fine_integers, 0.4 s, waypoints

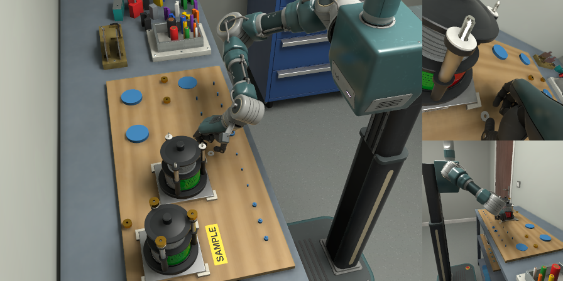R 417 -112 40, 0 0 -100, 76 -65 0, 12, tips 18 28 107, 17 66 108, 6 44 74, -10 40 66, -22 39 59. Base. Camera 627 813 1088, -15 -67 -73, -97 22 0
41750,-11198,3964,28524,13133,-91,1217,1783,2775,10692,1726,6615,10818,647,4369,7397,-953,4025,6604,-2150,3919,5912,0,0,0

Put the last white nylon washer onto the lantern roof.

41673,-11145,2918,28534,13155,-71,1216,1779,2783,10691,1713,6607,10812,645,4377,7415,-954,4027,6618,-2134,3920,5915,-2,2,1
